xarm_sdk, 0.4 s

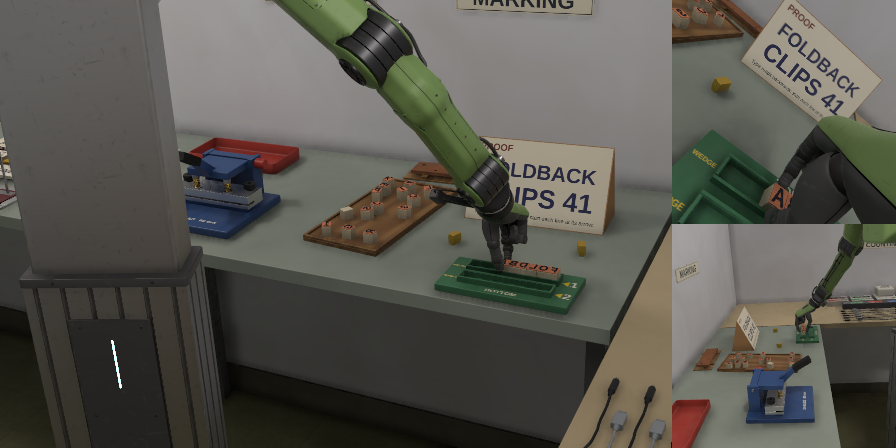R 115 -619 44, 0 -8 -100, 92 -39 3, 14, tips 16 27 124, 15 66 125, 7 45 63, -10 43 56. Base. Camera -1437 -520 813, 91 11 -41, 10 -99 -6
arm.set_servo_cartesian([115.1, -619.2, 44.2, 178.3, 4.2, 66.9])
arm.set_gripper_position(121)
arm.move_thumb(15.5, 26.6, 123.9)
arm.move_index(15.2, 65.6, 125.4)
arm.move_middle(6.8, 45.0, 63.0)
arm.move_ring(-10.0, 42.6, 55.7)
base.move(0.0, 0.0, 0.0)

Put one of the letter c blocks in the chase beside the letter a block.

arm.set_servo_cartesian([142.3, -618.6, 73.6, 180.4, -1.1, 58.6])
arm.set_gripper_position(153)
arm.move_thumb(15.5, 24.7, 123.9)
arm.move_index(15.2, 69.2, 125.4)
arm.move_middle(5.8, 44.7, 72.1)
arm.move_ring(-9.9, 40.3, 65.3)
